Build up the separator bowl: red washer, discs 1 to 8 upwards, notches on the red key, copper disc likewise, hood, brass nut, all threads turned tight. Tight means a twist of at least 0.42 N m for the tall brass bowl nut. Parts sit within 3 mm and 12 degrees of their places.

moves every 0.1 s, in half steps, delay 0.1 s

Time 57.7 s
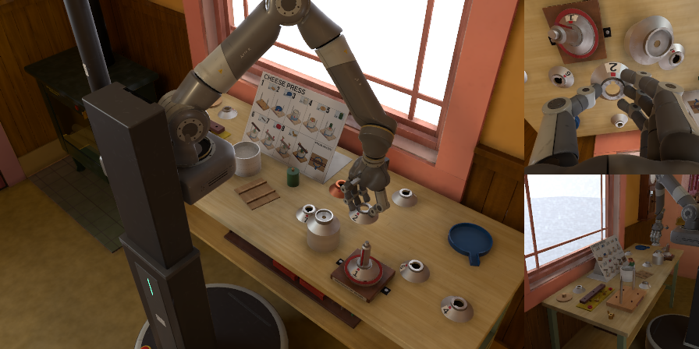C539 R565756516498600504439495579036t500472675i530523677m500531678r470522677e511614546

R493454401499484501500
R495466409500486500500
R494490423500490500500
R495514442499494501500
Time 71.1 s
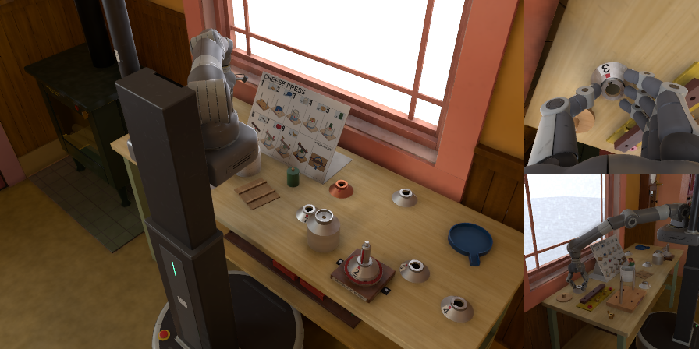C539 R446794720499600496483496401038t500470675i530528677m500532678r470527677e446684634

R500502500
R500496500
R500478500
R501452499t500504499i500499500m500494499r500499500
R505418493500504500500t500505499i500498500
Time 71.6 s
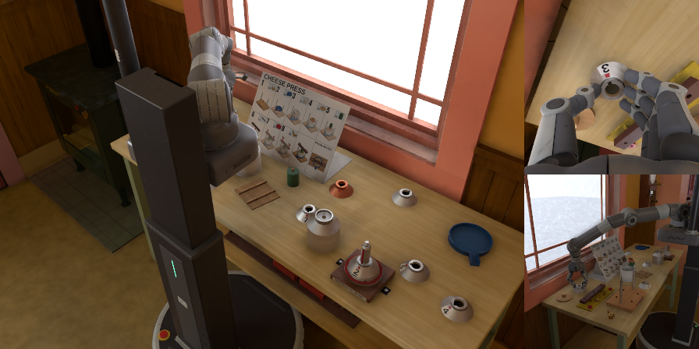C539 R446790720499600496483496401038t500470675i530528678m500531678r470527677e445681634

R509392486500506500500t500506499m500493499r500498500
R515380472500512500500t500507499i500498500r500498500
R524380456499518499500t500507498i500498499m500492498r500498500
R536388439497524500500t500508498i500497499m500490498r500497500
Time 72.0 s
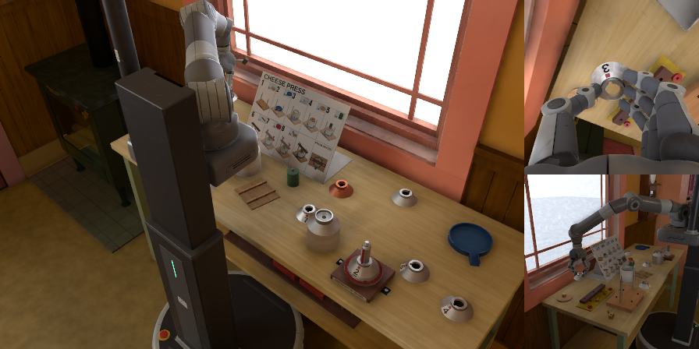C539 R449767716499600497476497403037t500471676i530526677m500532678r470525677e442657632

R544400427497530500500
R554416414497534500500
R559428405497536500500m500489498
R562444396497536500500i500499500m500488497r500499500
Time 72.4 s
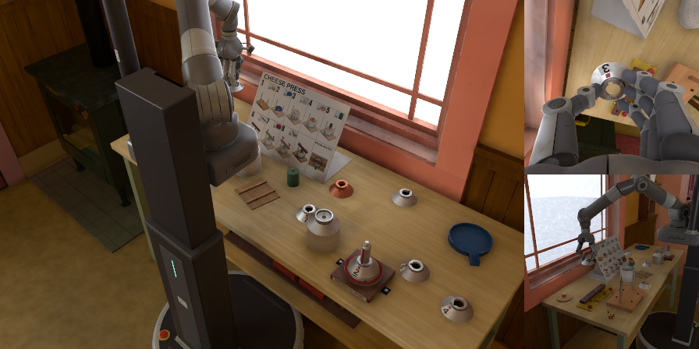C539 R457748702498600497458497409036t500472675i530524677m500532679r470523677e440630621

R565456391497538500500
R568466388497538500500
R568474388497538500500
R569482387497538500500
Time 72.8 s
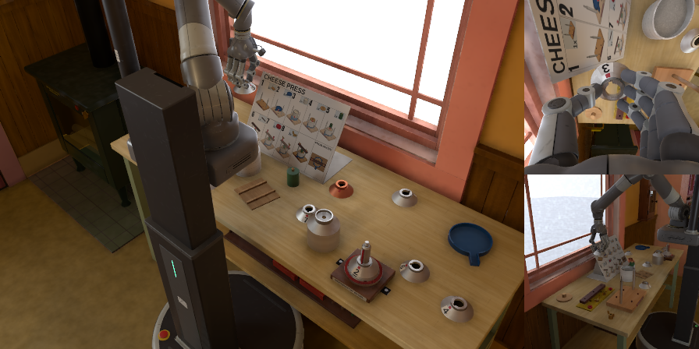C539 R473736676497600498432496427036t500472675i530523677m500532679r470522677e442610607

R571488385497538500500
R570490384497536500500
R570490384497536500500
R568490385497538500500
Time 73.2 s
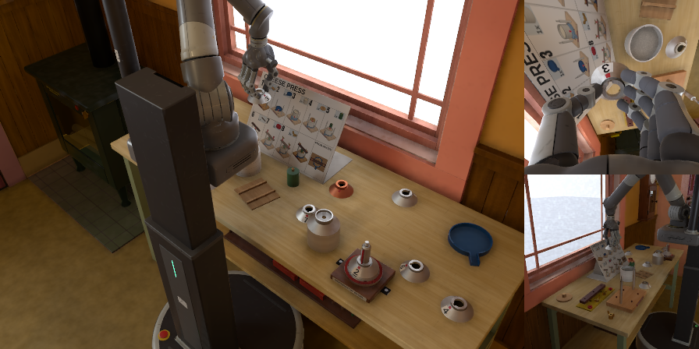C539 R488733650496600499414496449036t500472675i530523677m500532679r470522677e447599595

R565492385499538499500
R564492384499538499500
R564490384499536501500
R564490384499536501500
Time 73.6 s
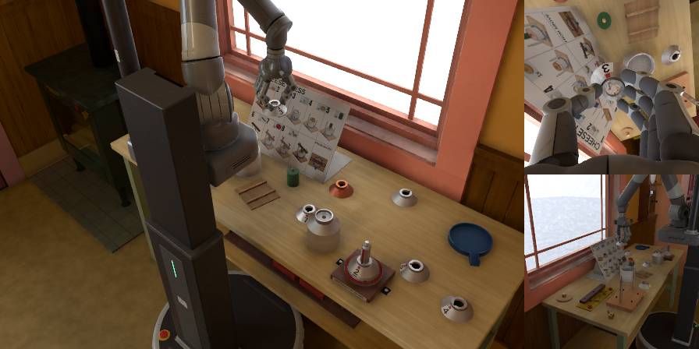C539 R500731628496600500404496472036t500472675i530523677m500532679r470522677e453591584

R563492382497536500500
R560492382499538499500
R560492382499538499500
R558492381497536500500
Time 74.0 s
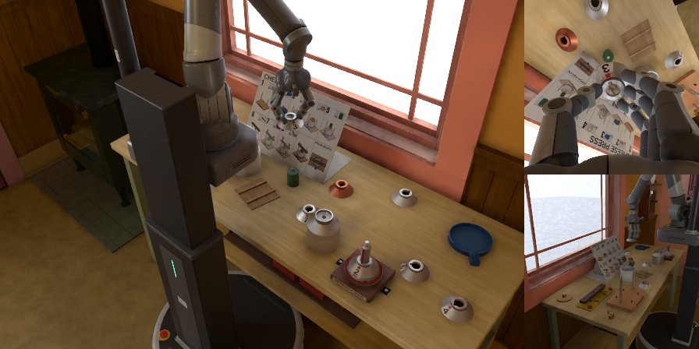C539 R515728599495600502400495504036t500472675i530523677m500532679r470522677e459586572

R561490381496536498500
R558492381496538498500
R557492379499538499500
R557492379499538499500e528500477
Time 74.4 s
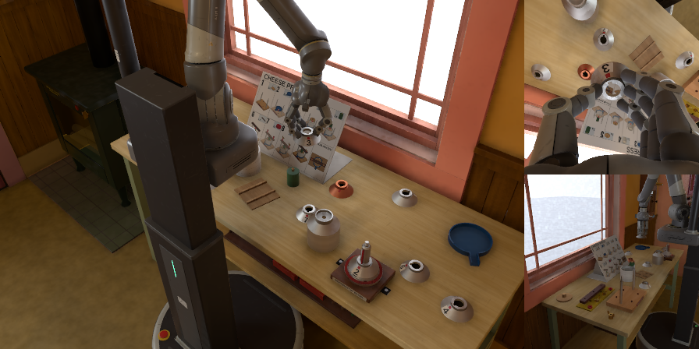C539 R527726572495600502405495532036t500472675i530523677m500532679r470522677e465584564

R557492379497536500500
R556492378497536500500e542514524
R554494376497538500500e556528557
R554498376497538500500e576544574
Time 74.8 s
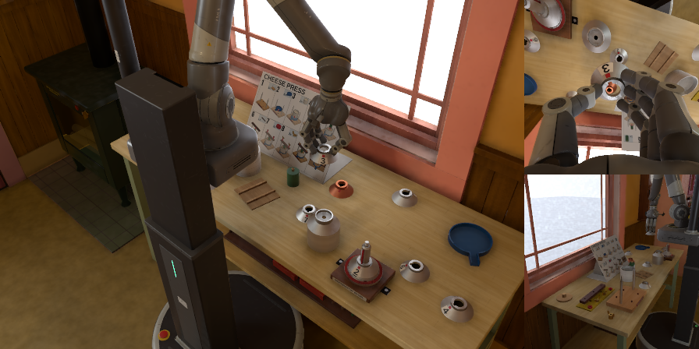C539 R539723546496600504418494557036t500472675i530523677m500532679r470522677e474585564

R556500378496536498500e598560570
R554506379497534497500e615572557
R551514382499534499500e625584537
R547526389499530499500e620580503
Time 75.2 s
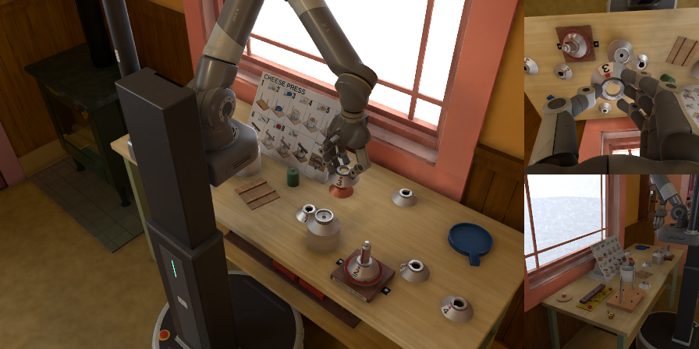C539 R550723519497600504437495577036t500472675i530523677m500531679r470522677e496597578

R544534397499526499500e603560467
R539550404499522499500
R536572409499518499500
R528584430499512499500
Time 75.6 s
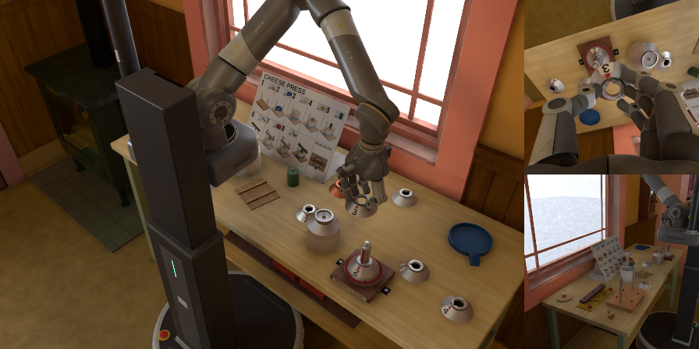C539 R559733496498600504453495588036t500472675i530523677m500531679r470522677e521613572

R517584460499508499500
R508568482
R502548496
R501528501
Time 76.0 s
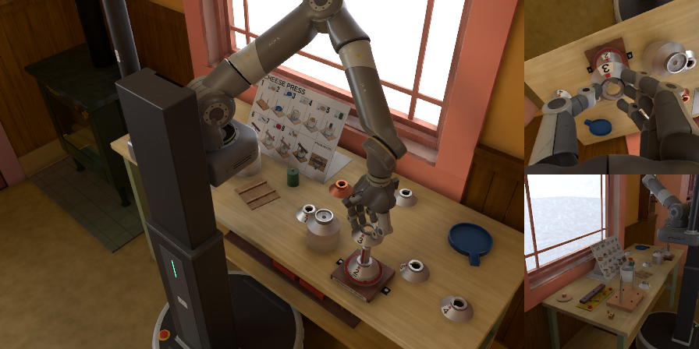C539 R563749488498600505457495590036t500472675i530523677m500531679r470522677e535625561

hold
hold
hold
hold
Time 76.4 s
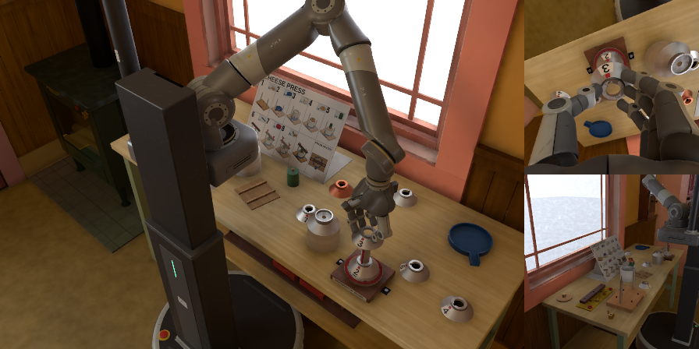C539 R563751488498600504457496590036t500472675i530523677m500531679r470522677e536627561

R500524500
R499546501500502500500t500507499m500487497
R499558501
R501560501
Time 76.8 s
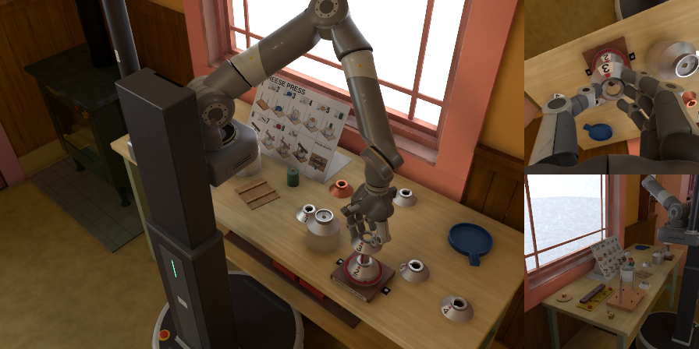C539 R563757488498600504458496591036t500472676i530523677m500531679r470522677e538629560

R499558501
R500556500
R500560500
R500562500e517538495
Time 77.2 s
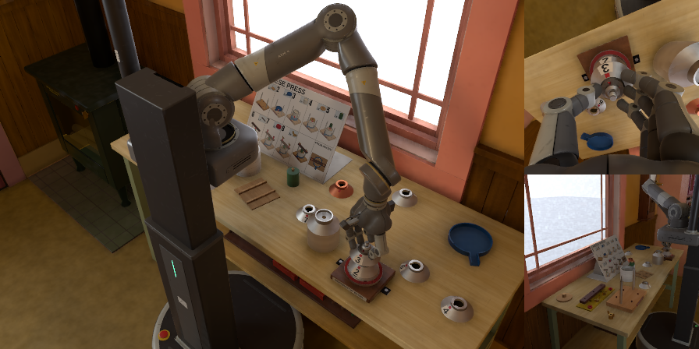C539 R563768488498600504458495591036t500471676i530523677m500531679r470522677e542637558

R499550501t500509498i500499501r500499500
R499534501
R500516500
R500506500
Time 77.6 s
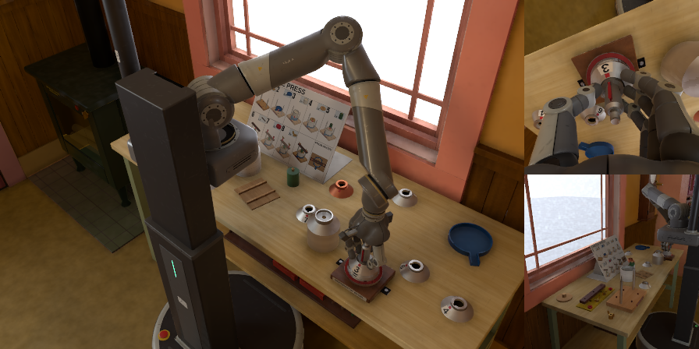C539 R563779488498600504458496591036t500471676i530523677m500531679r470521677e546645556

hold
hold
Rt500506498m500490497
R500496500t500502499m500497499
R500480500t500499500i500501500m500501500r500501500
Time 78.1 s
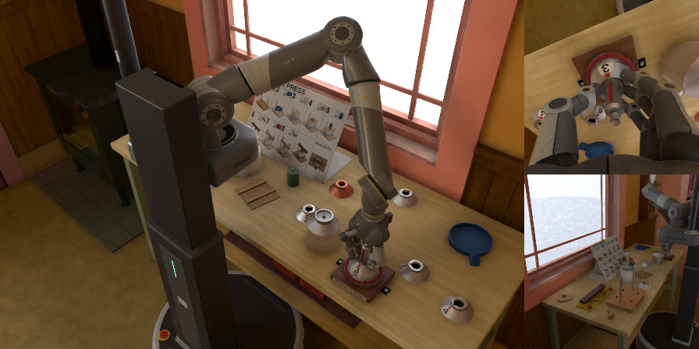C539 R563779488498600504458496591036t500472676i530522677m500531679r470521677e546645556

R500458500t500498500i500503500m500502500r500503500
R499428501t500497500i500504500m500503500r500504500
R504406499t500493500i500510501m500507500r500510501
R529406487500506500500t500487500i500516501m500512500r500517501
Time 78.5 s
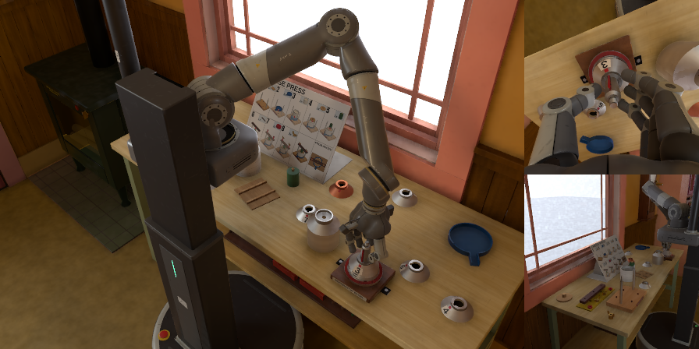C539 R563772488499600504458496591039t500470676i530524678m500532679r470522677e543638558

R558426471501512501500i500514500m500508499r500515501
R587466458501516501500t500492499m500503499
R602506449499520501500r500505500
R610528448500522500500m500499500
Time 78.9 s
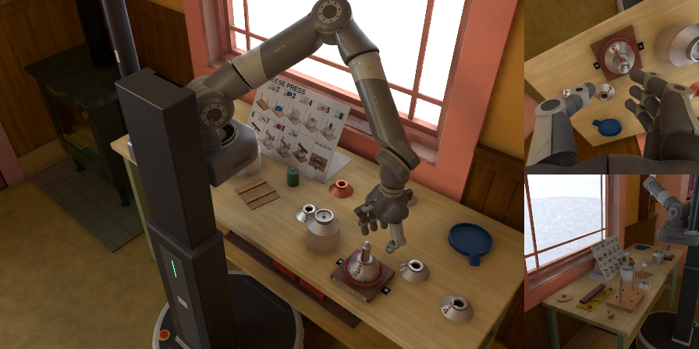C539 R574754483499600504465496594060t500458676i530539678m500542678r470539678e541632555

R608532449500522500500
R607534448499522499500
R605536449500522497500
R597538454500522497500
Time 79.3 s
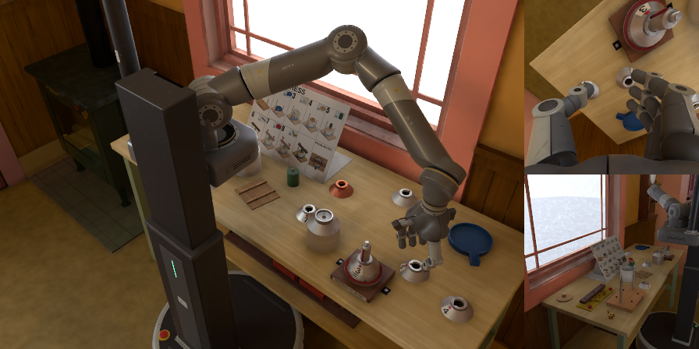C539 R598760471498600504481496598061t500457676i530541678m500541678r470541678e549647541

R587540458500520497500
R576554465500518497500
R565578470499518496500
R546590479499516496500
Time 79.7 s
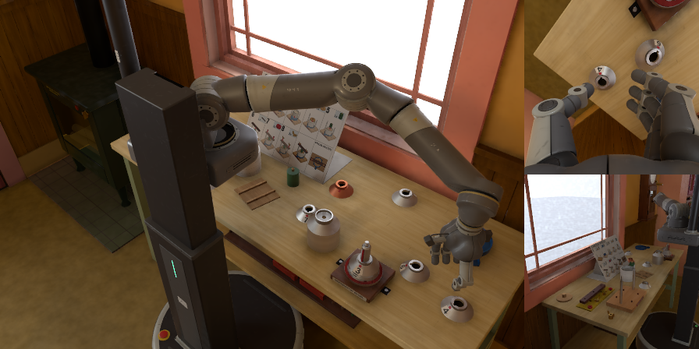C539 R615766463498600504495495600061t500457676i530541678m500541678r470541678e552665523

R527584488500512497500
R513566496
R504548499500502497500
R503530500
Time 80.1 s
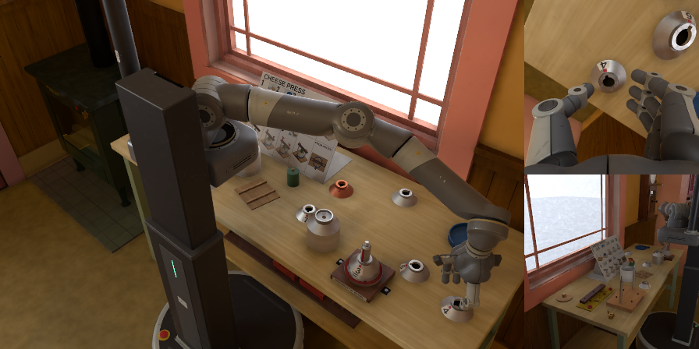C539 R623785459499600504505496600061t500457676i530541678m500541678r470541678e550683512

hold
hold
R500502500
hold
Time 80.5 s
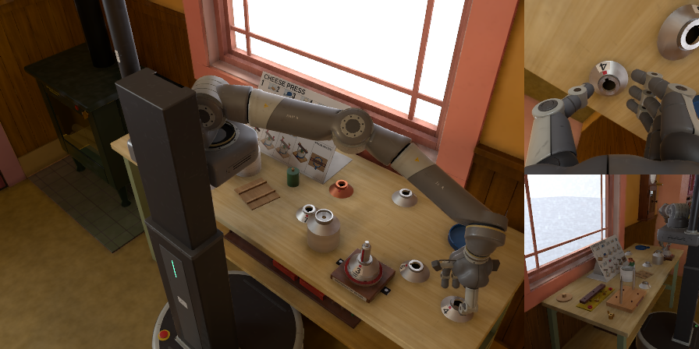C539 R624788459500600504506496600061t500457676i530541678m500541678r470541678e549685511

R501510499t500508500i500492500m500492500r500492500
R503522494t500512500i500488500m500488500r500488500
R503528492t500512500i500488500m500488500r500488500
R502526493t500512500i500489500m500489500r500489500
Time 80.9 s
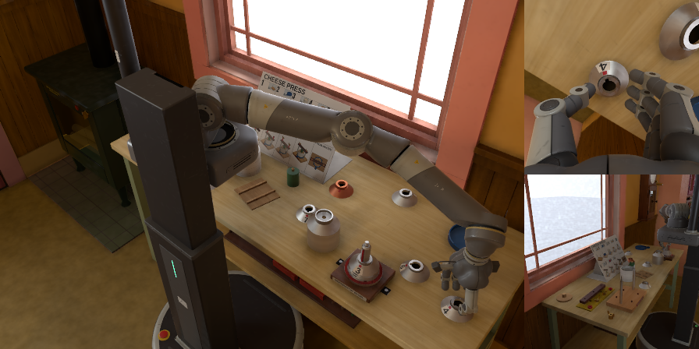C539 R624790459500600504506496600050t500462676i530535678m500535678r470535678e549688510

R501518499t500503500i500499500m500499500r500499500
R500510500t500505498i500499499m500497499r500499499
Rt500507497i500499499m500495498r500498499
Ri500497499m500493498
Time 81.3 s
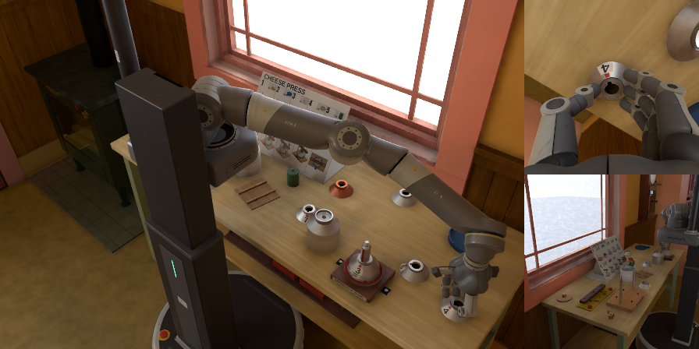C539 R624794458500600504506496600039t500469676i530528678m500531678r470528678e547692507

Rt500507498m500492498r500497499
Ri500498500
Rm500491498
R500504500i500499500r500499500
R500502500
R500490500
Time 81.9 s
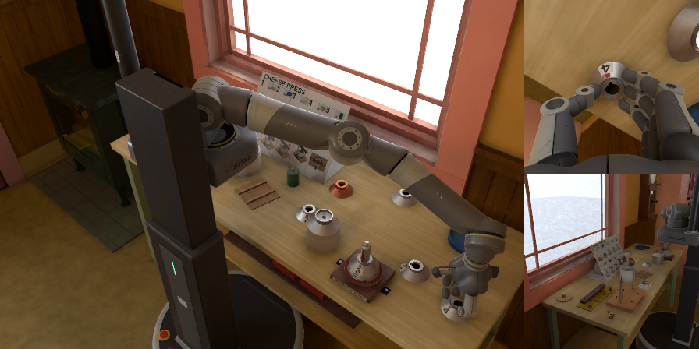C539 R624794458500600505506495600038t500471675i530524677m500531678r470524676e547692507

R501472501
R494450505500498500500
R478432509500494500500
R467424517500490500500
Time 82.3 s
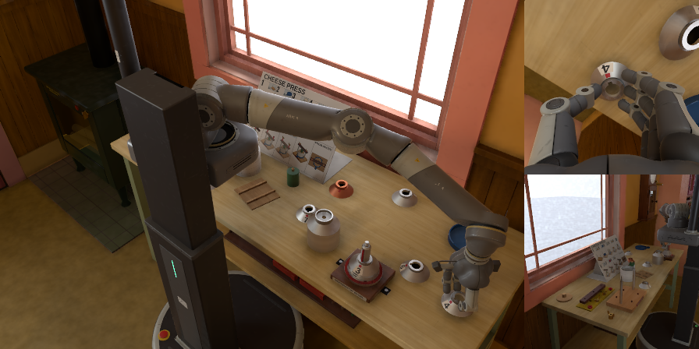C539 R624788458500600505505495600037t500471675i530524677m500531678r470524677e549685510

R452430525499486501500
R441440530499484501500
R429444535500482500500
R416446542501480501500
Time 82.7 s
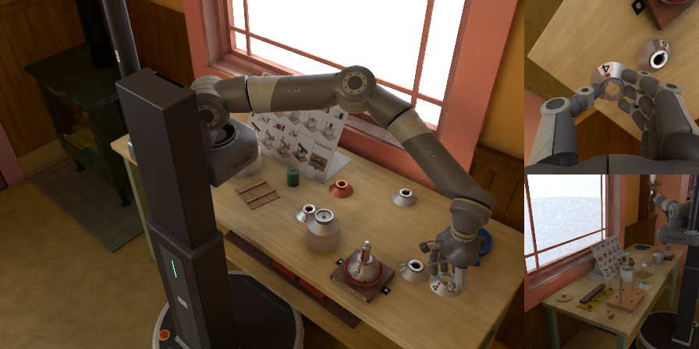C539 R614773463501600504495496600037t500471675i530524677m500531678r470524677e552665527

R408446545500478503500
R403446546500476503500
R403444549500476503500
R402444547500476503500
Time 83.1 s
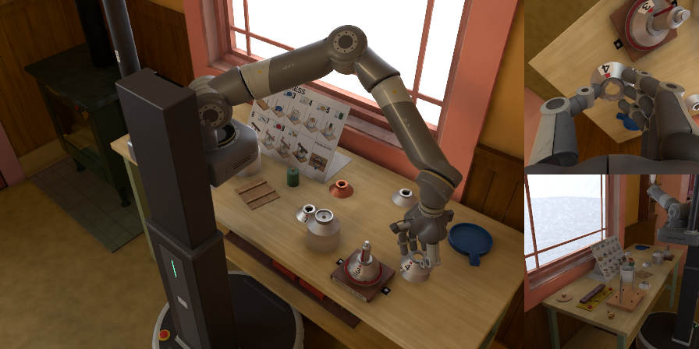C539 R592759474500600504476496597037t500471675i530524677m500531678r470524677e548645543

R405448547500478503500
R408454545500478503500
R416472539501482504500e461450547
R432498533501488504500e475474534
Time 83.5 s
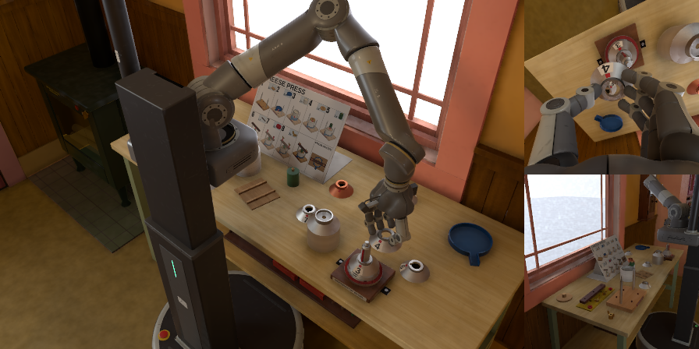C539 R571748484500600504461497592037t500471675i530524677m500531678r470524677e538628556

R454518524501492501500e488490519
R477528510
R492526500
R499514499t500506499i500499500m500490498
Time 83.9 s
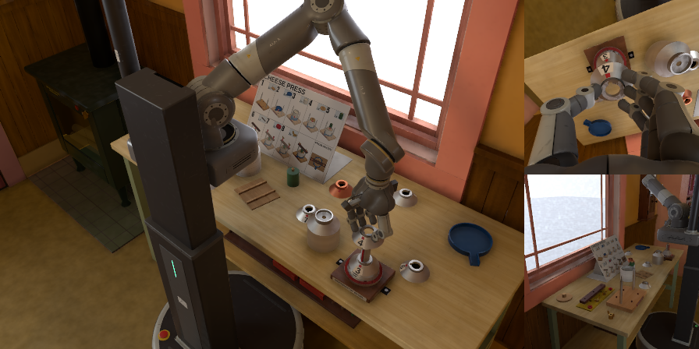C539 R563750488499600504456496590037t500471675i530524677m500531678r470524677e535626561

hold
hold
R500520500
R500540500500498500500
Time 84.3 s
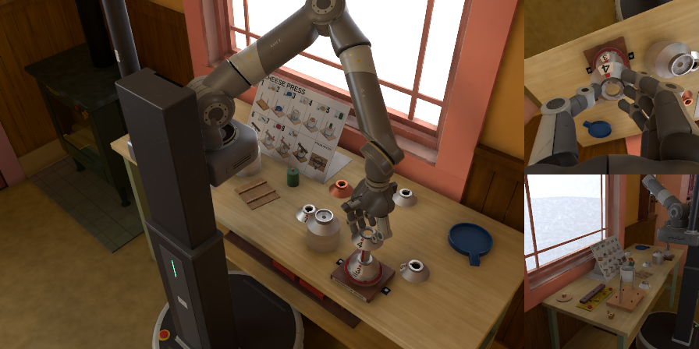C539 R563752488499600504456496590037t500471675i530524677m500531678r470524677e536627561

R500552500
R500556500
R499554499
R500550500
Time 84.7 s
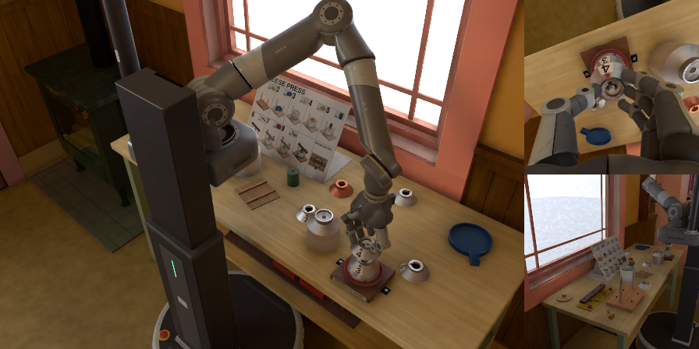C539 R563762488498600504456495589037t500471675i530523677m500531678r470524677e540633559

R499552501
R500552500
R500544500
R499530499
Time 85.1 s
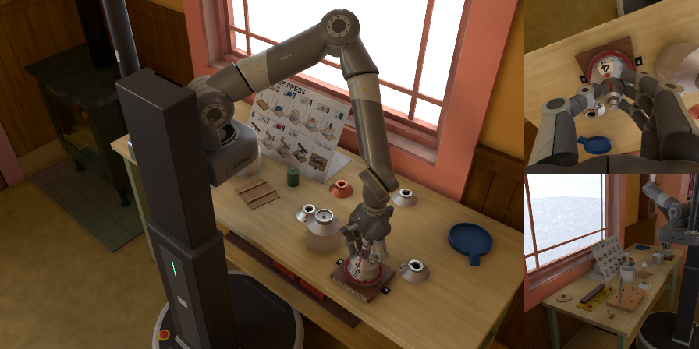C539 R563774488498600504456495589037t500471675i530523677m500531678r470524677e544640557

R499516501
hold
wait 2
Rt500503499m500495499
R500496500t500499500m500499500
